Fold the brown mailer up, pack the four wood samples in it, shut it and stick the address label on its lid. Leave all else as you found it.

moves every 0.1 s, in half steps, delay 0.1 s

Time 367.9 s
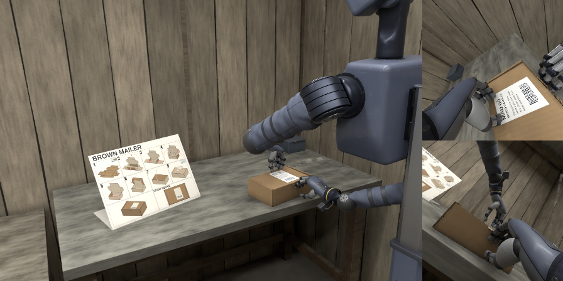C518 R587673603455559568467419549022t515529624i521565625m504565625r488566622l472568609e683632527 L567660635501600501423501436038t515480624i521427625m504426625r487426622l473425609e536597545

L508512485e490504489
L519514469
L523514460
L524514458
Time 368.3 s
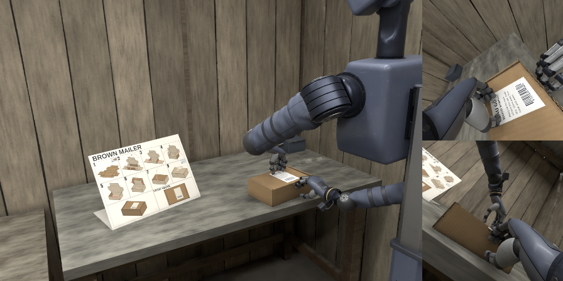C518 R587673603455558568467419549022t515529624i521565625m504565625r488566622l472568609e683631527 L570660631500600502423501436037t511479624i521427625m504426625r487426622l473425609e532598541

L527514459t505501501
L527514459t506501501
L524514458t507501501
L524514458t507502501
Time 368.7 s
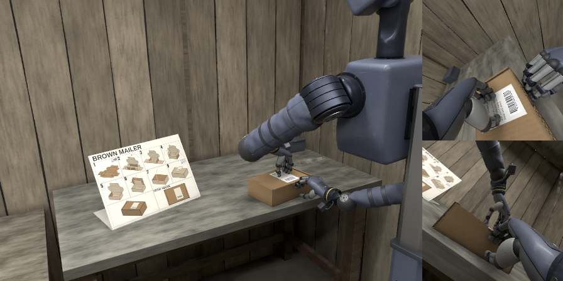C518 R588672603455558568467419549022t515529624i521565625m504565625r488566622l472568609e683631527 L575661623500600502423501436037t512478624i521427625m504426625r487426622l473425609e528601535

L524514458t508502501
L523514460t506503501
Rm499501500 L514514474t506503501
Lt506503501
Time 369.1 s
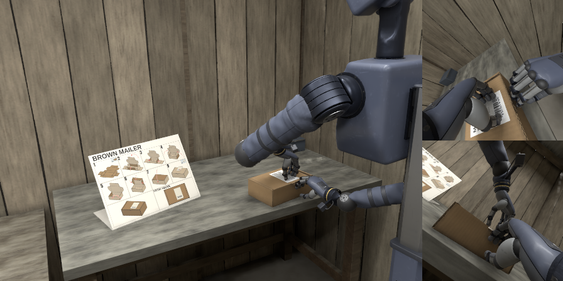C518 R588672603455558568467419549022t515529624i521565625m504565625r488566622l472568609e683631527 L580661616500600502423501436037t514479624i521427625m504426625r487426622l473425609e526603531

L501512493
hold
L501510493499498498500
Rm501501500 L499500494t505503501
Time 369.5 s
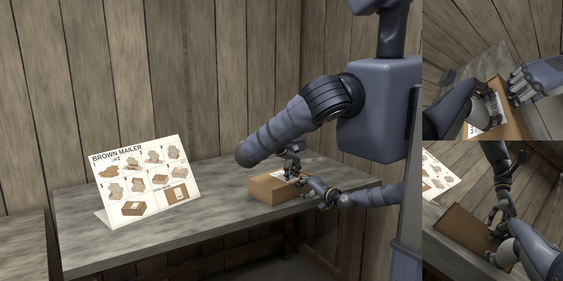C518 R588672603455558568467419549022t515529624i521565625m504565625r488566622l472568609e683631527 L580661615501600501423501436038t516479624i521427625m504426625r487426622l473425609e526603531

L500488496e488492499
L500476500t501502500
L496472506t496499499
Rm500501501 L478480533502500504500t495498499
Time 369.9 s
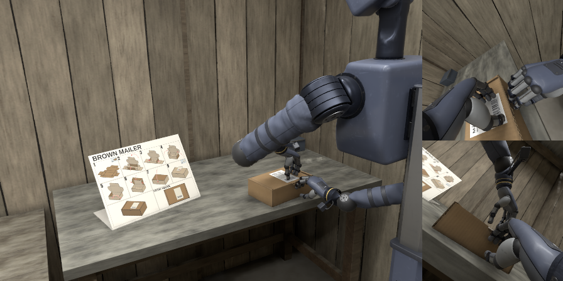C518 R588672603455558568467419549022t515529624i521565625m504565625r488566622l472568609e683632527 L580657615501600501424502436040t519482625i521427625m504426625r487426622l473425609e524601531

L458492562502500508500
L449496575502500508500t498499500
L450500572502500510500
Rm499500500 L463512553
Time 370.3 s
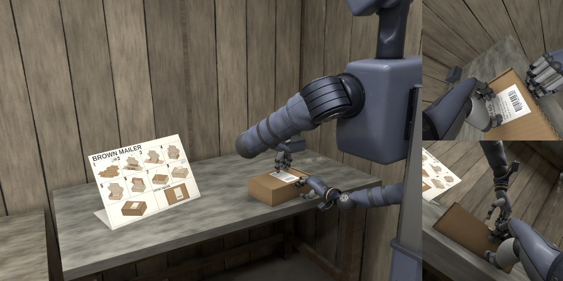C518 R587672603455558568467419549022t515529624i521565625m504566626r488566622l472568609e683632527 L569656630495600502424497436038t515480624i521427625m504426625r487426622l473425609e529596541

L478524533502500504500
L489528514
L498520501
L508512485
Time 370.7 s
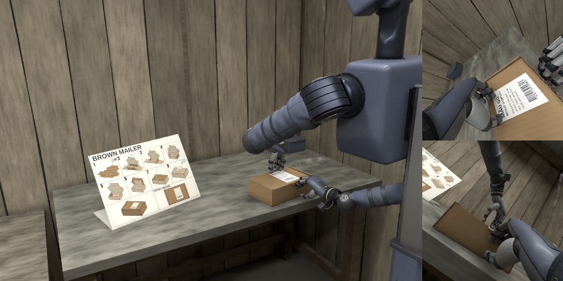C518 R588672603455559568467419549022t515529624i521565625m503566626r488566622l472568609e683632527 L567660635494600503423497436038t515480624i521428625m504426625r487426622l473425609e534596544

L516512473
L520512467
L522512463i501498501
L522512463e481506478
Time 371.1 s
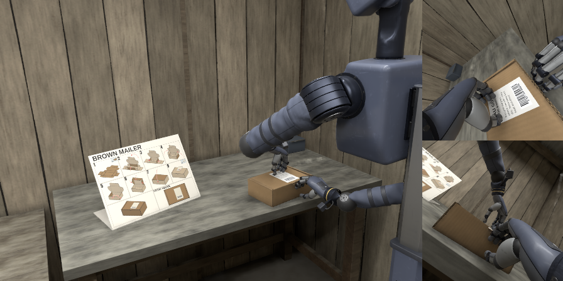C518 R587672603455558568467419549022t515529624i521565625m503566626r488566622l472568609e683632527 L571660629494600504424498435038t515480624i520428625m504426625r487426622l473425609e530599539

Rm501500500 L522510463i502498501
L521512464
L521512464i502498501
L522512461
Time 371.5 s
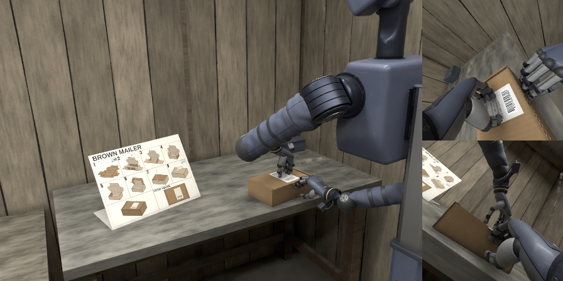C518 R588672603455558568467419549022t515529624i521565625m504565626r488566622l472568609e683631527 L575660622494600504424498435038t515480624i521427625m504426625r487426622l473425609e527600535

L522512461
L522514463
L521514466
L512512474
